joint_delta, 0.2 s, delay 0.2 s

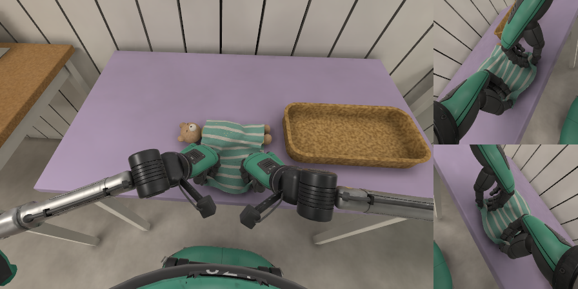R joints 56 57 -90 139 14 -62 63, 331 -57 15, 4 3 -100, 85 53 5, 8, tips 15 35 124, 21 58 125, 4 59 125, -13 57 121, -28 60 110. L joints 21 49 -55 137 16 -66 38, 339 53 16, 3 -3 -100, -84 54 -4, 9, tips 15 -33 125, 21 -58 125, 4 -55 125, -12 -58 121, -28 -57 109. Torso joints 240. Base. Camera 129 7 498, 54 6 -84, 9 -100 -1

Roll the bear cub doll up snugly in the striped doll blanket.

R503495503493506501497492t500506500i500491500m500492500r500492500l500490499 L505492499491501500497491t500491500i500509500m500508500r500508500l500508500 B500500500
